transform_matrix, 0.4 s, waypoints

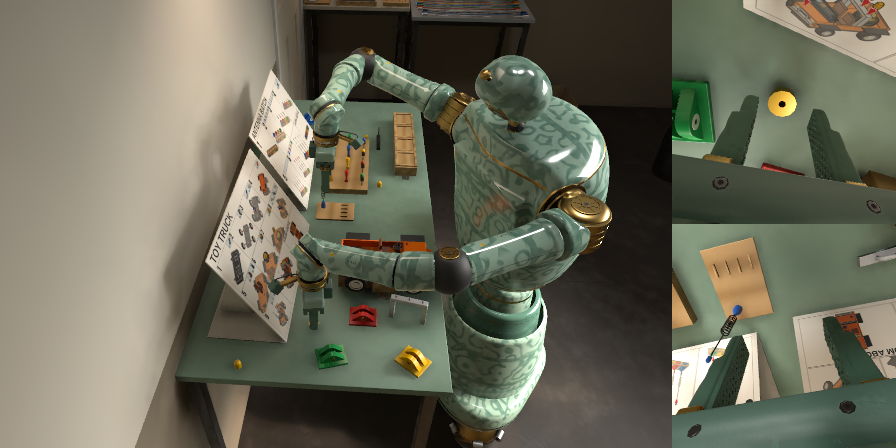R 485 -261 175, 1 0 -100, 40 91 0, 64. L 640 73 41, 0 0 -100, -28 -96 0, 43. Base. Camera 859 813 1017, -26 -70 -66, -94 35 0
right matrix: -0.914 0.405 0.008 0.485 0.405 0.914 -0.003 -0.261 -0.009 0.000 -1.000 0.175; gripper: 0.064
left matrix: 0.960 -0.280 0.002 0.640 -0.280 -0.960 -0.003 0.073 0.003 0.002 -1.000 0.041; gripper: 0.043
base: 0.000 0.000 0.000

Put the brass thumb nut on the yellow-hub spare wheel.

right matrix: -0.914 0.405 0.009 0.485 0.405 0.914 -0.004 -0.261 -0.009 0.000 -1.000 0.175
left matrix: 0.960 -0.280 0.004 0.641 -0.280 -0.960 0.006 0.074 0.003 -0.007 -1.000 0.015
